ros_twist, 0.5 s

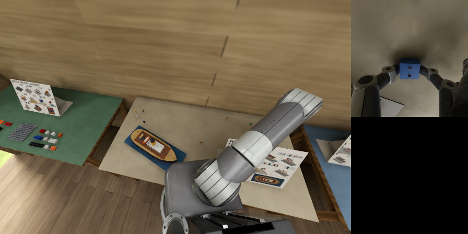R 350 -588 31, 1 -4 -100, 18 -98 4, 39, tips 0 -32 175, 30 120 161, 0 30 177, -30 120 161. Base. Camera 12 148 926, 57 -7 -82, -12 -99 0

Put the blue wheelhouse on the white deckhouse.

twist: {linear: {x: 0.001, y: 0.001, z: 0.023}, angular: {x: 0.00, y: 0.00, z: 0.00}}
gripper: {position: 0.023}
thumb: {thumb_x: 0.000, thumb_y: 0.004, thumb_z: -0.001}
index: {index_x: 0.000, index_y: -0.022, index_z: 0.015}
middle: {middle_x: 0.000, middle_y: -0.003, middle_z: -0.001}
ring: {ring_x: 0.000, ring_y: -0.025, ring_z: 0.017}
cmd_vel: {linear: {x: 0.000, y: 0.000}, angular: {z: 0.000}}
